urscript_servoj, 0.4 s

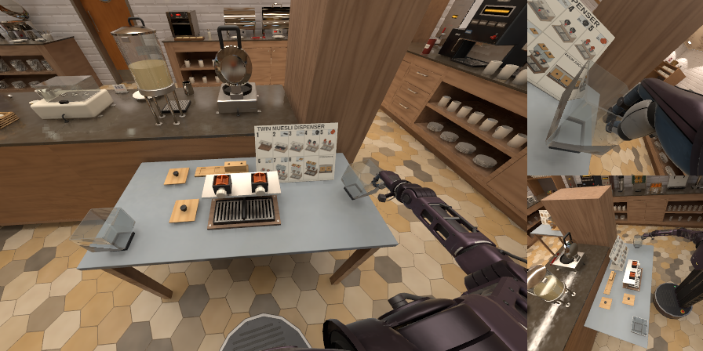R joints -6 64 2 72 63 -16 3, 476 -578 175, 40 -13 -91, 87 -27 42, 0, tips 9 34 104, 20 40 105, 5 45 105, -8 34 51, -18 33 46. Torso joints 730. Base. Head -14 46. Camera 129 -24 713, 68 -17 -72, -25 -97 0
servoj([-0.1122, 1.1176, 0.0306, 1.2652, 1.1077, -0.2790, 0.0528])
rq_move(255)
set_thumb([0.009, 0.034, 0.104])
set_index([0.020, 0.040, 0.105])
set_middle([0.005, 0.045, 0.105])
set_ring([-0.008, 0.034, 0.051])
set_little([-0.018, 0.033, 0.046])
set_torso([0.730])
set_base([0.000, 0.000, 0.0000])
set_head([-0.2506, 0.7985])

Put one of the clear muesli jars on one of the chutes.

servoj([-0.1544, 1.1379, 0.0935, 1.3154, 1.0723, -0.3165, 0.1047])
set_thumb([0.022, 0.076, 0.074])
set_index([0.014, 0.022, 0.095])
set_middle([0.003, 0.022, 0.089])
set_ring([-0.008, 0.035, 0.048])
set_little([-0.018, 0.035, 0.043])
set_head([-0.2482, 0.7981])
